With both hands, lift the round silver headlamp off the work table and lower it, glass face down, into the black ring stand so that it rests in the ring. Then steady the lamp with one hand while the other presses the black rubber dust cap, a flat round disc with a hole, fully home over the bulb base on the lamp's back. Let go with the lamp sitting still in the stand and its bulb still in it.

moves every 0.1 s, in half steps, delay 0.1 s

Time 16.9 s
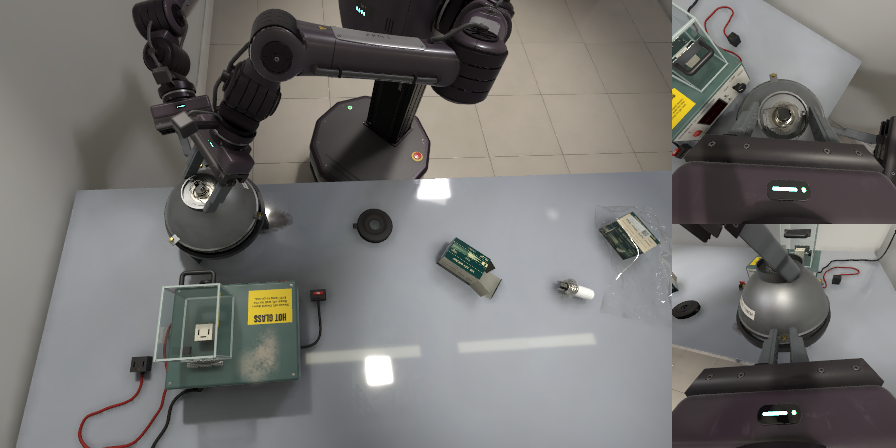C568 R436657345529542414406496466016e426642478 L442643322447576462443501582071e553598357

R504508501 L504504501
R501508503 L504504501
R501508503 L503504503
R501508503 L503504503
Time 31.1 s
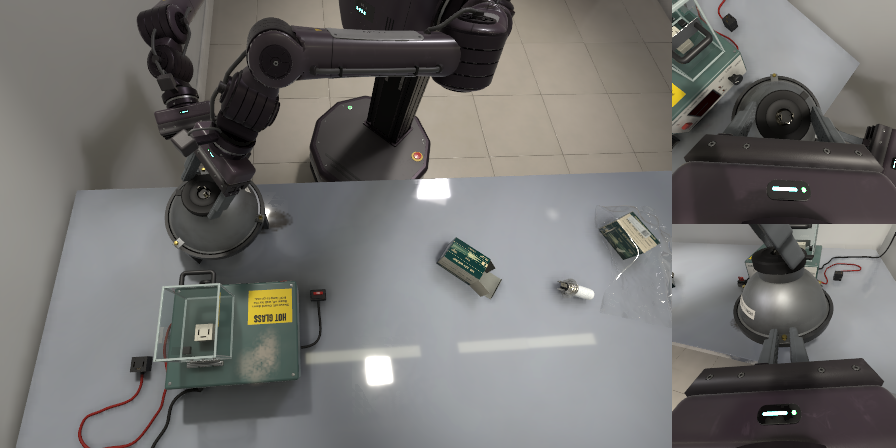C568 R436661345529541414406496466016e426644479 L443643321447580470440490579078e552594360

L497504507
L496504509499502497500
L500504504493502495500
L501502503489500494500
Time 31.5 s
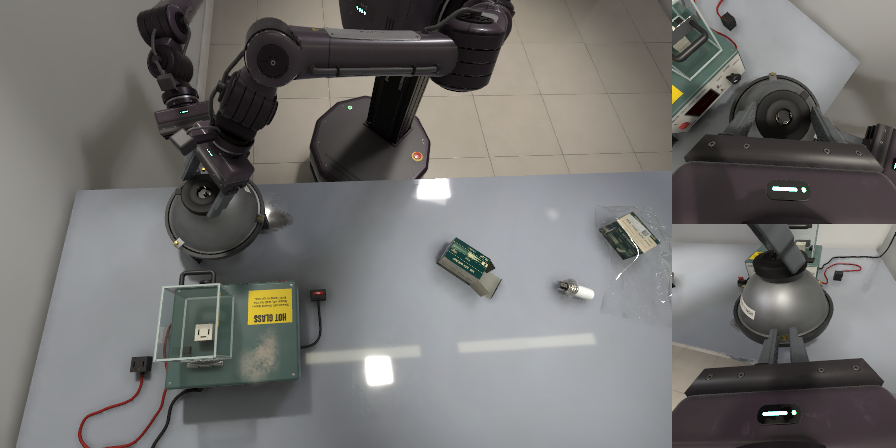C568 R436661345529541414406496466016e426644479 L442644322449580468440493580078e550594360

L504502501492500493500
L504502500494500493500
L504504500
hold
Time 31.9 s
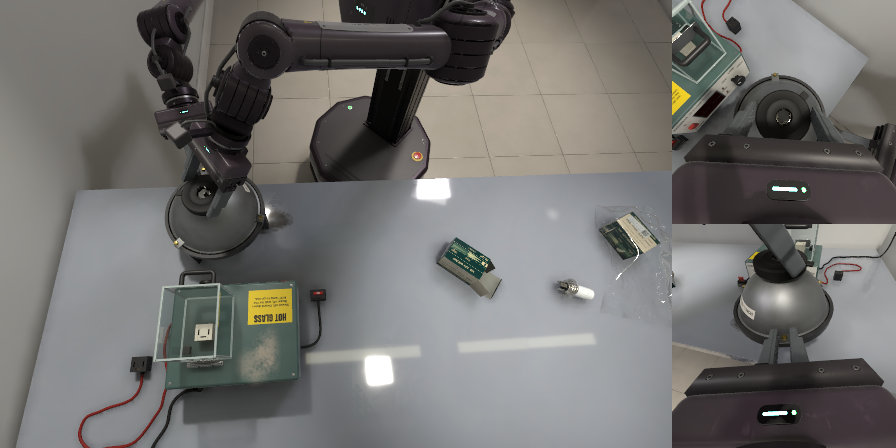C568 R436661345529541414406496466016e426644479 L442645322452580465440499580078e548593362

hold
L502500501500500500500
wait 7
L502498501500500500512
hold
hold
hold
hold
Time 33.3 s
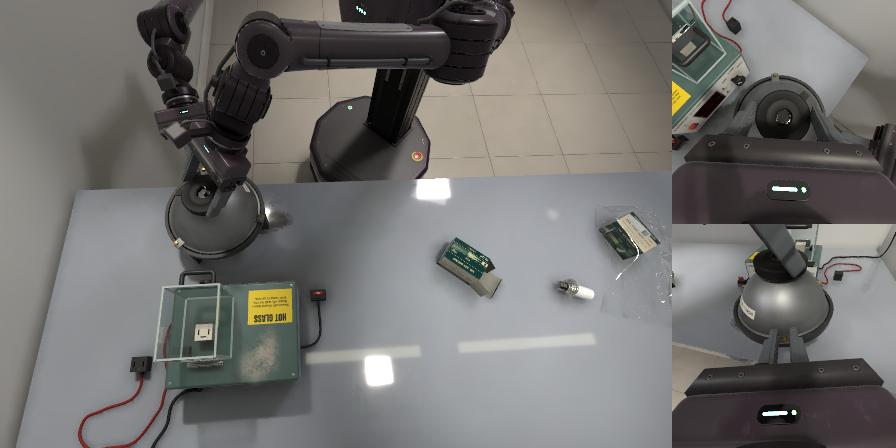C568 R436661345529541414406496466016e426644479 L442645322452580465440499580088e548593362

hold
hold
L506490502
L509478504498500499468
L507478503
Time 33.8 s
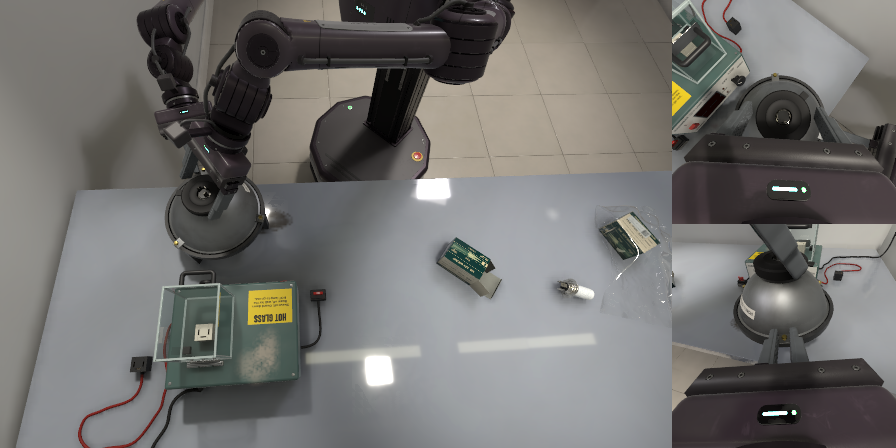C568 R436661345529541414406496466016e426644479 L442643322452580465440499580090e549592363

hold
hold
hold
hold
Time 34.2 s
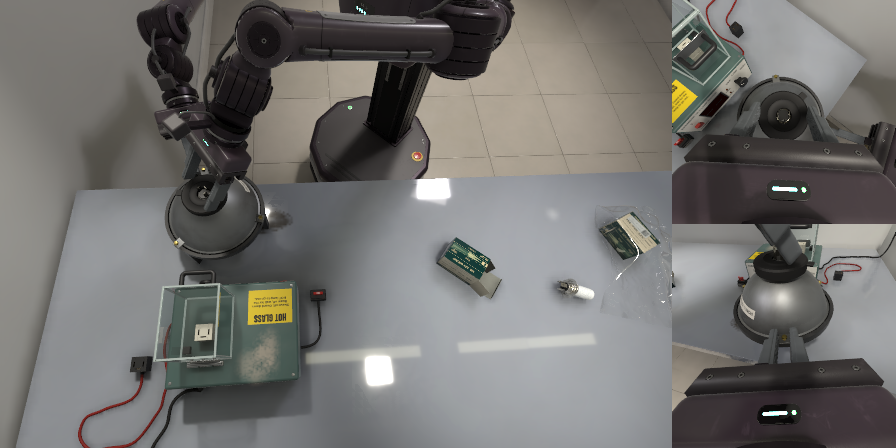C568 R436661345529541414406496466016e426644479 L443641322452580464440500580058e548592363

hold
L504504501
L504510501
L502512501
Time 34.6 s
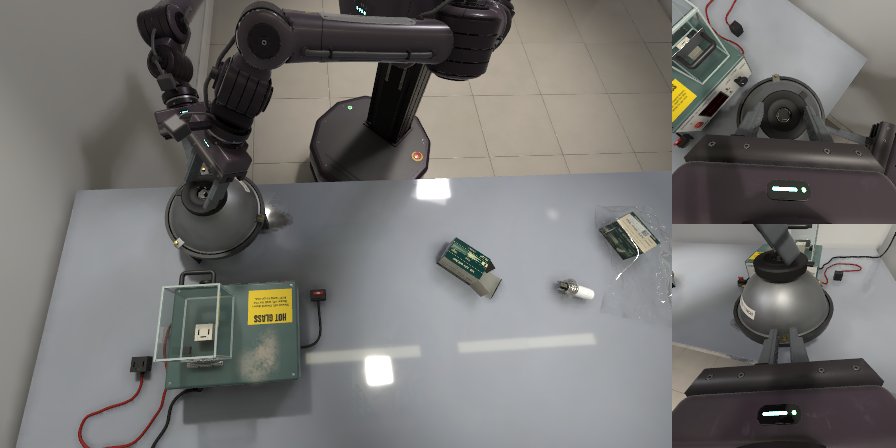C568 R436661345529541414406496466016e426644479 L443642322452580464440500580058e549592362

L502514501
L502520501
L502526501
R502500501 L502530501
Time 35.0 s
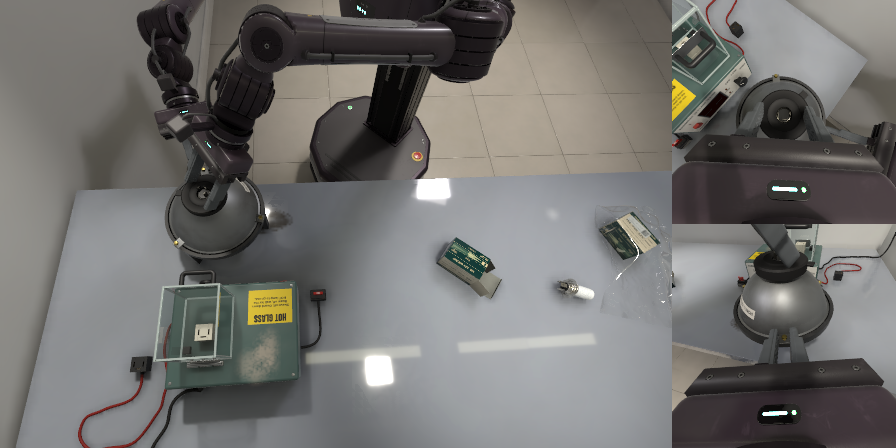C568 R436661345529541414406496466016e426643478 L443642322451579463440500580058e549593362

L502534501
L502536501
hold
L502534501
hold
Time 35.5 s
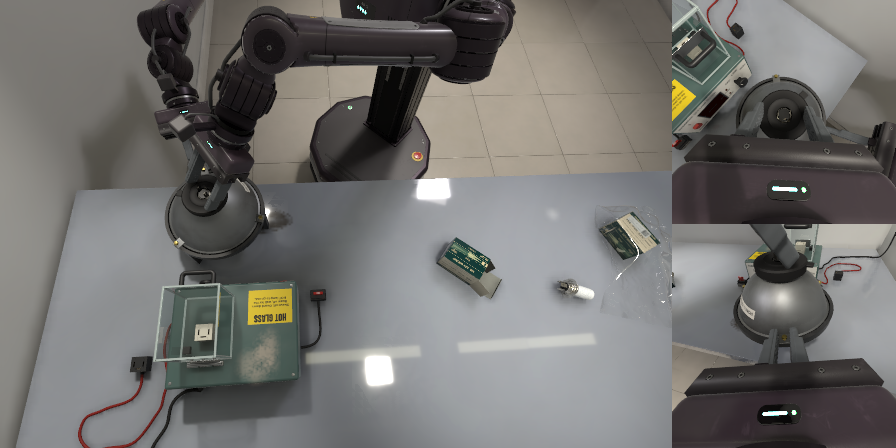C568 R436661345529542414406496466016e427644478 L443643322451578462439500580058e550593361

R500500500
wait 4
R500500500500500500524 L504516501
L505492504504500495511
L517456513503500499500
L528418521499500504536
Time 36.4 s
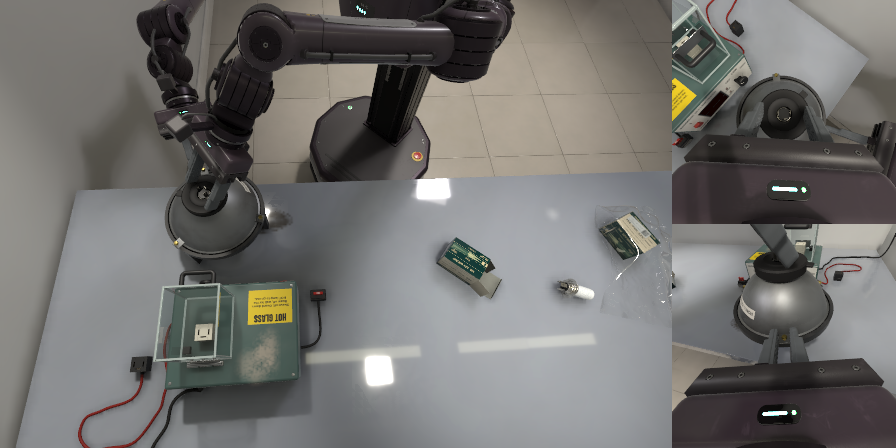C568 R436661345530541414406496466016e426644478 L444639323452580464440500580058e550591362

L539406527495500507500
R502494505500500500516 L538412529495500509540
R492476531 L533426525495500509539
R484454560496500500505 L527444519495500507500
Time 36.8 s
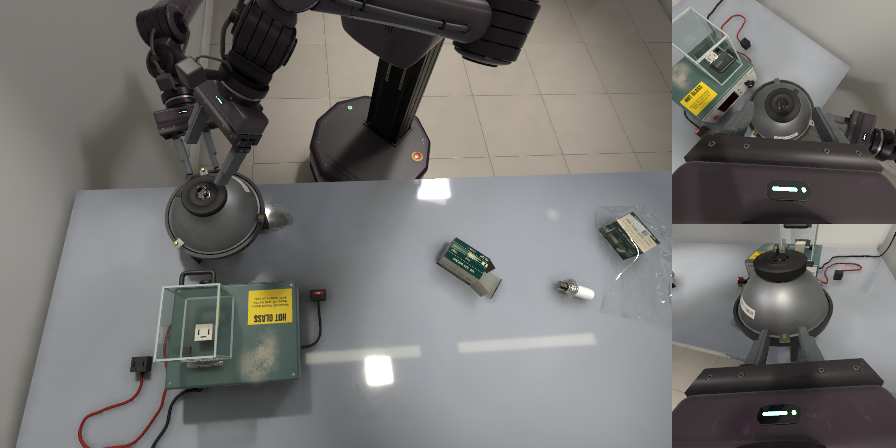C568 R435659347530542414406496466042e426643481 L451620329447575460439499580100e560583363

R480440570490500498500 L517466513
R482440564489500496504 L506488507497500501500
R483448551491500496500
R488458538493500497500 L503500499
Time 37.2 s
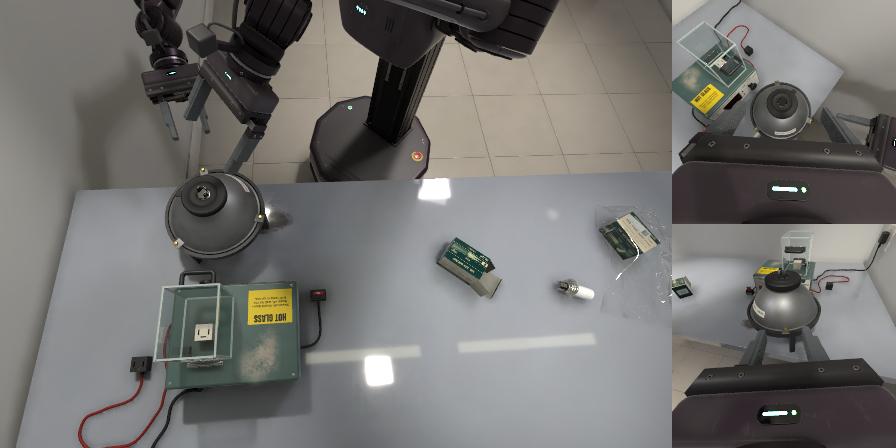C568 R431647361530535411406496467051e424641495 L453616331446573459440500580110e563582363

R496474522494500498500
R501490509
hold
hold
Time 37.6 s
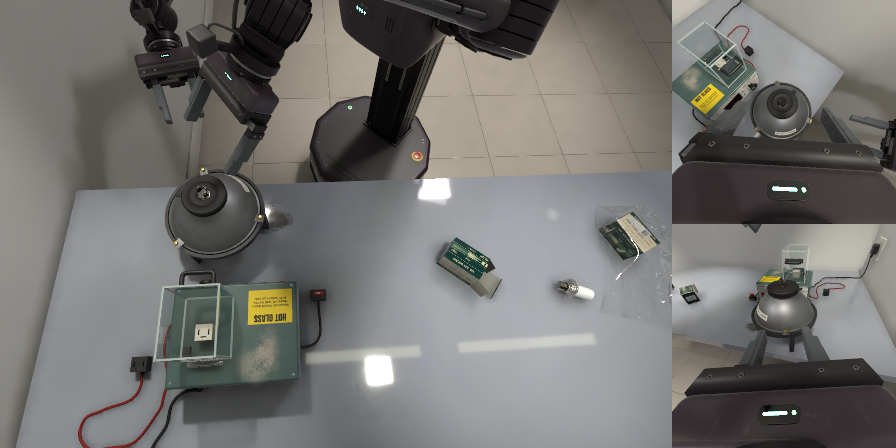C568 R430644364530532410406496467051e424641498 L453616330446574459439500580110e563582363

hold
hold
R504498500
R505498498
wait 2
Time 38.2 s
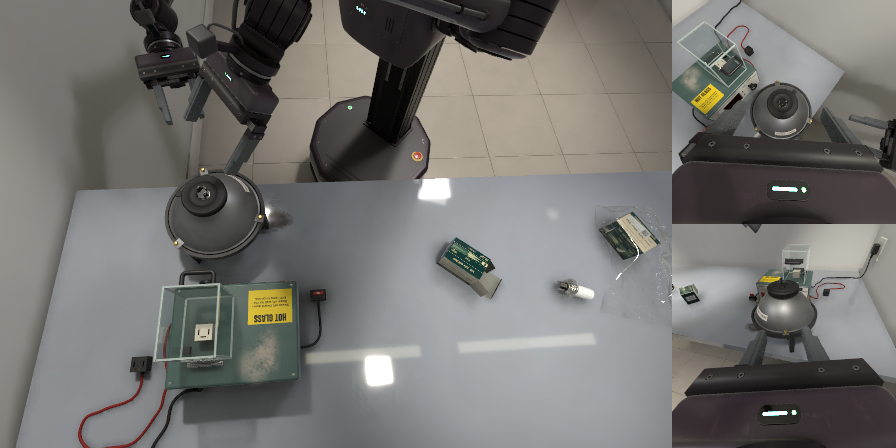C568 R430644363530532410406496467051e424641498 L453616330446573459439500580110e563582363

hold
hold
hold
hold
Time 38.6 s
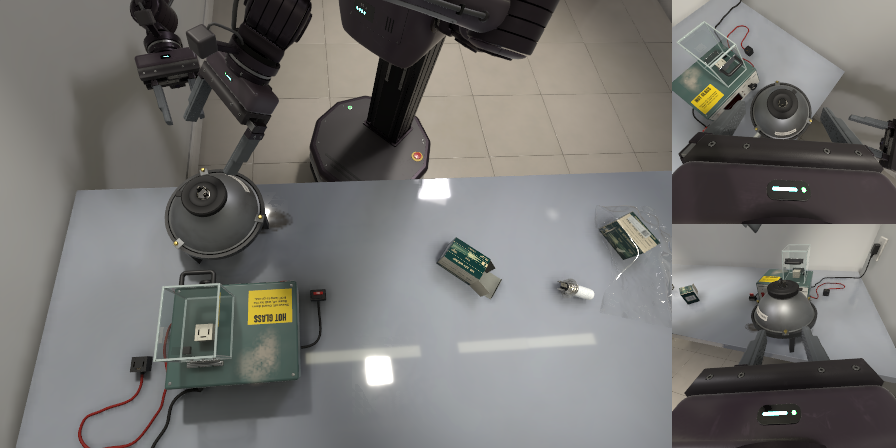C568 R430644363530532410406496467051e424641498 L453616330446573459439500580110e563582363

hold
hold
hold
